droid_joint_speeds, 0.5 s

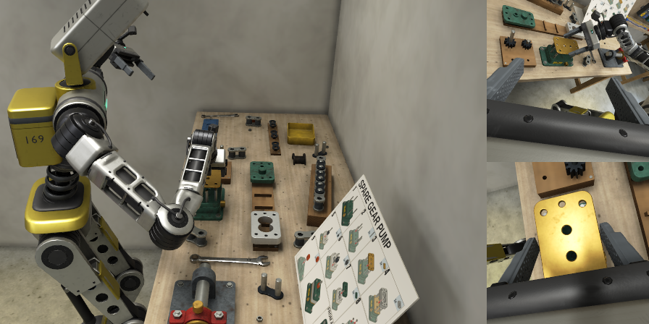R joints 47 38 -57 121 -113 72 -7, 389 -18 117, 15 59 -79, 97 -25 0, 81. L joints -23 50 85 143 -47 92 14, 220 272 349, 54 -70 -47, -59 -71 37, 110. Torso joints 422. Base. Camera 169 -1272 826, 23 85 -47, 97 -24 2

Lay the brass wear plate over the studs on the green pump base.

[-0.04, 0.00, -0.03, -0.03, -0.04, -0.05, -0.03, 0.35, 0.00, 0.00, 0.00, 0.00, 0.00, 0.00, 0.00, 0.00, 0.000, 0.000, 0.000, 0.000]
